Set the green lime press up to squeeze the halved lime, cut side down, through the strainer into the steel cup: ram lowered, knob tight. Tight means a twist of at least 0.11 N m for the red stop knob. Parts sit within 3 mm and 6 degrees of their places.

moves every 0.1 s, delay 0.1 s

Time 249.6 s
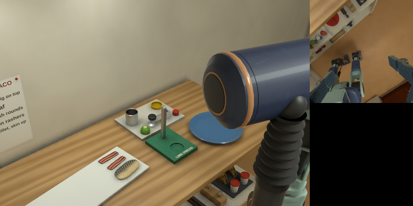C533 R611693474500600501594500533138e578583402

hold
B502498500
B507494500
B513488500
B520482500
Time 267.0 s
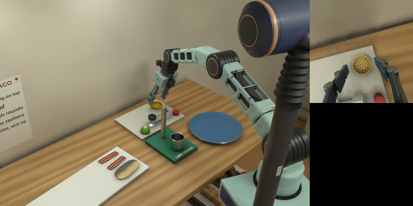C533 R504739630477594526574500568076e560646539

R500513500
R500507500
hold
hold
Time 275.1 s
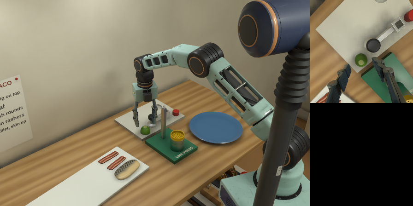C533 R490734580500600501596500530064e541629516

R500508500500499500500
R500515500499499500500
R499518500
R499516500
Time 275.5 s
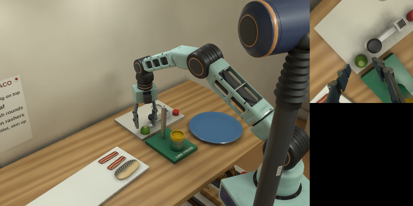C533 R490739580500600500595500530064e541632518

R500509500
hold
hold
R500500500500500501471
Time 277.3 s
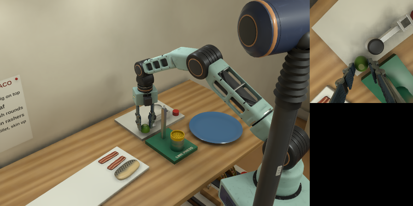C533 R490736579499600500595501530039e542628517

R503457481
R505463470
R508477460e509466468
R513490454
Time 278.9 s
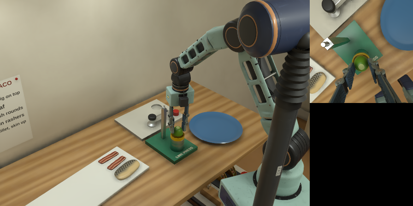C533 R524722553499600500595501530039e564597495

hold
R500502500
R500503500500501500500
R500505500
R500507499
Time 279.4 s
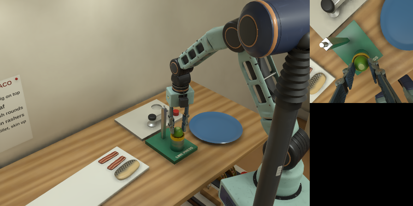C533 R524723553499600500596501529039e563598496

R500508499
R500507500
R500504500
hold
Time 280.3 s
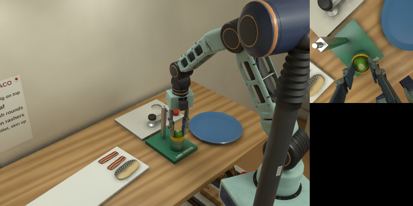C533 R525726552499600500596501529048e562599497

hold
hold
hold
R500491501
R500481502500501500500
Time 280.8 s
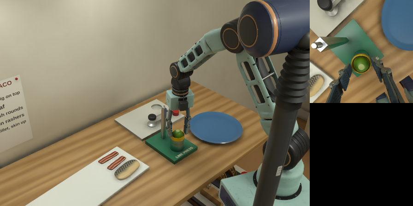C533 R525726552499600500596501529058e563598496

R502469508500506500500
R505462515500512500500
R509465529500517500500
R512476541499520500480
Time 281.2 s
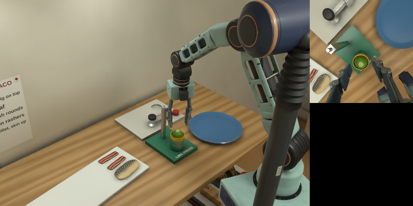C533 R526712557499600501598501517058e566595494

R511490549499522500500
R507498552500524500500
R495500550500525499500
R482501547500525500500
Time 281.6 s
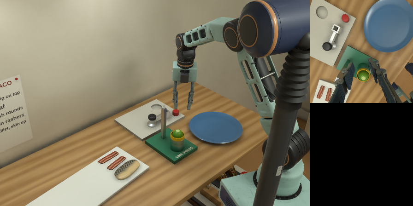C533 R529707581499600500598501479038e561604506

R469502542501525500500
R462505534501525500500
R460514527501524500500
R464527522501521500500
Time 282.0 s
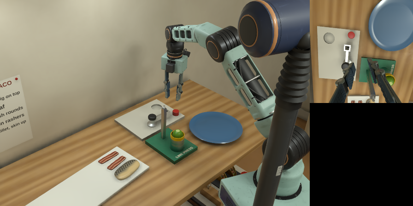C533 R516708595499600499585500448038e551622519

R475538515501518500500
R485543509501516501500
R493535504501511501500
R498523502501505501500
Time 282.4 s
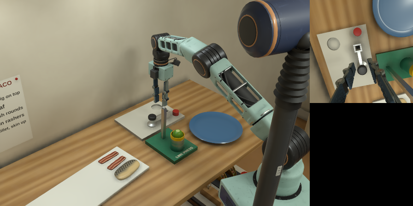C533 R506724601500600499569500427038e545636525

R500511500
R500504500
hold
hold
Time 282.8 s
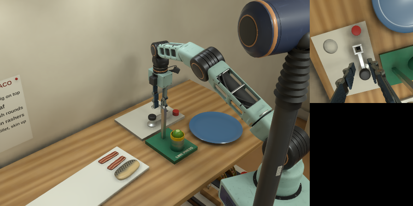C533 R506729601499600500567501426038e545637525

R500508500
R500517499
R500525499
R500527500
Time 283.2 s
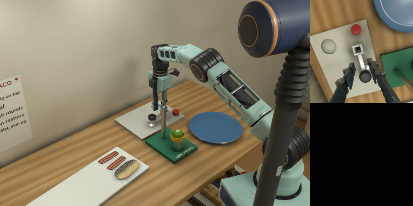C533 R506735601499600500567501426038e544639526

R500524500
R500518500
R500510500
R500503500501500500500
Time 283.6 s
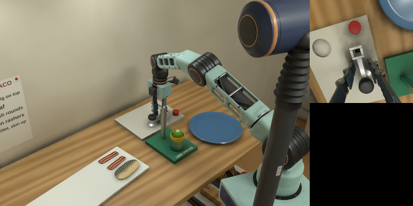C533 R506743601499600500567500426038e543643527

hold
R500499500500500500462
hold
hold
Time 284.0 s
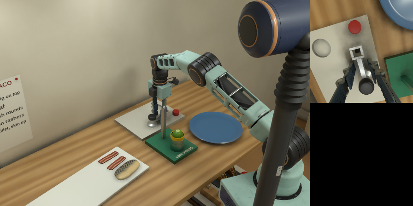C533 R506743601499600500567501426029e543643527

hold
hold
hold
hold
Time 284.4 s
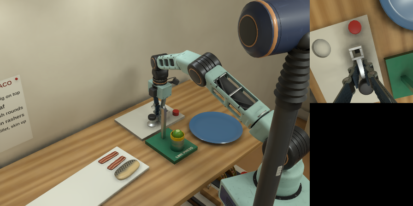C533 R506743601499600500567501426013e543643527

hold
R500491500
R500481500500497500500
R500467499500491500500
R501458498500484500500
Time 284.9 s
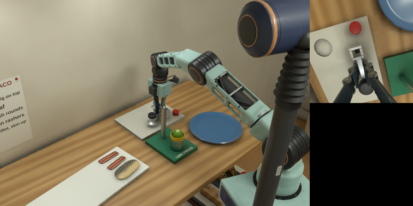C533 R506738601499600500570501428013e544639526

R501452496500476500500e506477491
R502450494500471500500
R502450490500468500500
R505450487499465500500
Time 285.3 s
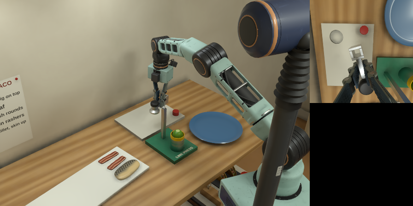C533 R506717599499600501591502459013e548627521

R506454480499464499500
R507459473499464499500
R509469464500464500500
R512480457500465500500
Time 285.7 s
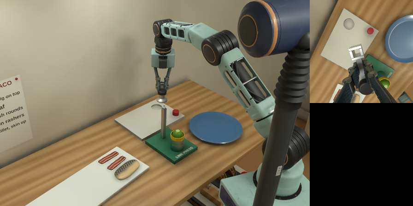C533 R510697587499600501598501519013e555612512

R513491453499467499500
R513498453499470499500
R512503457499476499500
R510504463499482499500
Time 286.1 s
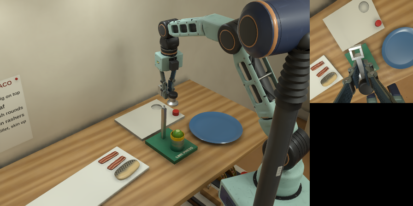C533 R515695569499600501582500557013e565598498

R506507476499489499500
R503508490
R501506497499499500500
hold
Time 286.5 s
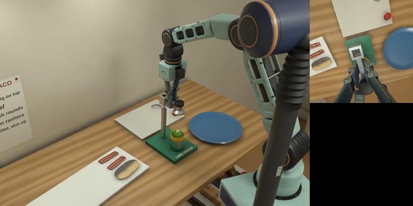C533 R517698560500600501574500567013e567596495

hold
hold
R499502500
R500505500
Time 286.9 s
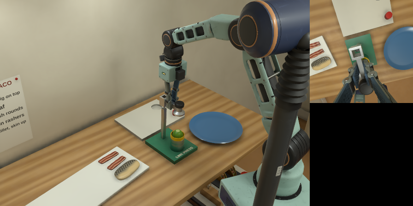C533 R517699560499600500574500568013e567596495

R500507500
R500508500
R500508499
R500507499
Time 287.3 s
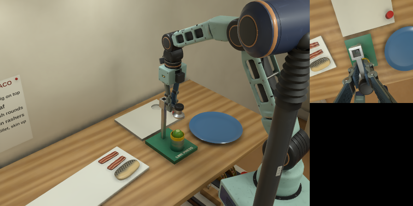C533 R517703560499600500574500567013e566596496

R500508500
R500510500
R500515500
R500520500
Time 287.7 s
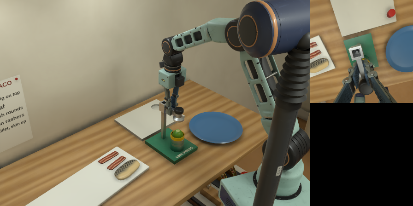C533 R517707560499600500574500567013e565598497

R500522500
R500522500
R500518500
R500514500
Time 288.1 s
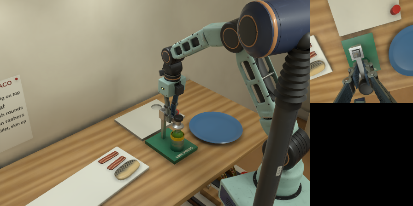C533 R517718560499600500574500567013e562600500

R500510500
R500506500
R500503500
hold
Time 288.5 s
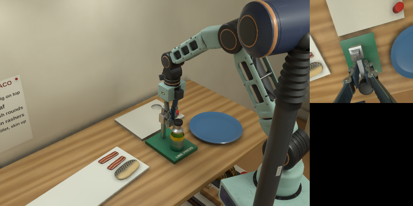C533 R517720560499600500574500567013e561601501

hold
R500501500500499500523
hold
hold
hold
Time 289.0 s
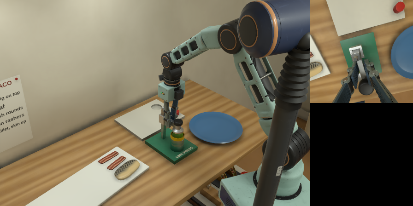C533 R517720560500600500573500568029e561601502

hold
hold
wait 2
R500491500
R500481501500500500516
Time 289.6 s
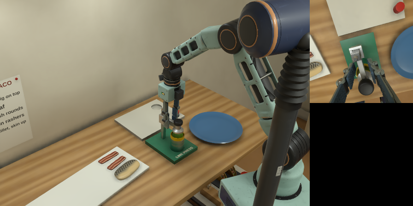C533 R517718560499600500573500568036e561601501

R501472503500497500500
R504469508500493500500
R511472520500486500500
R518478533500479500500
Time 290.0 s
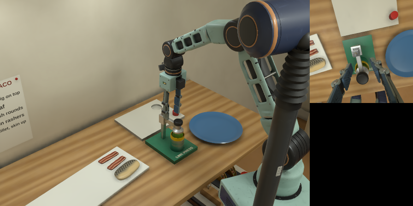C533 R520705567499600501562500579052e566598500

R522488542499473500500
R522496547500469500500e504514528
R517500551500466500500
R510501552500464500500
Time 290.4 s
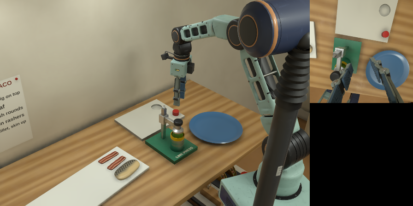C533 R528703584499600500525500597052e568604512

R503502553501463500500
R497504552501463500500
R493515545501464500500
R492528538501465500500
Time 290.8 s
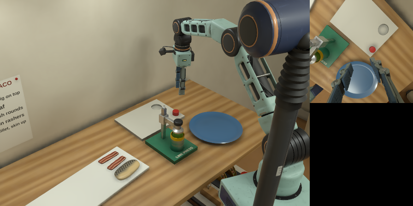C533 R527707608500600500464500593052e568621529

R494540528501467500500
R495548518501469500500
R497550510501472500500
R497546505501477501500
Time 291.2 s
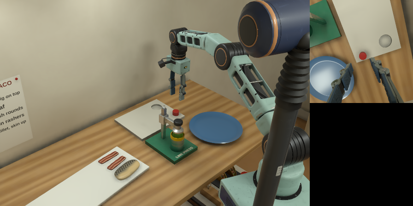C533 R526725615500600500430501572052e566639539

R498534502501486501500
R499523501501493500500
R500511500
hold
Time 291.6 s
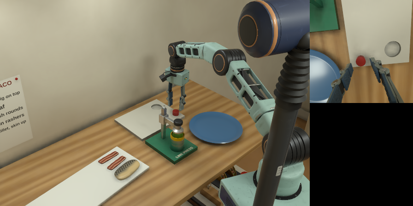C533 R526736616500600500421500561052e566643541

hold
hold
R500508500
R500516500500500501500
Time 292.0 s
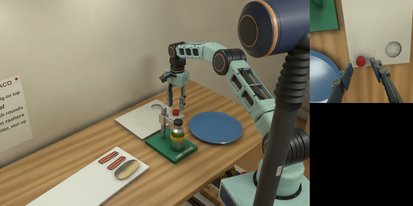C533 R526737616500600501421500561052e566643541

R500519500
R500516500
R500510500
hold
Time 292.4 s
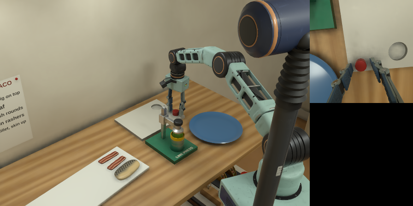C533 R526744616499600500421499561052e566646542

hold
R500499500500500500470
hold
hold
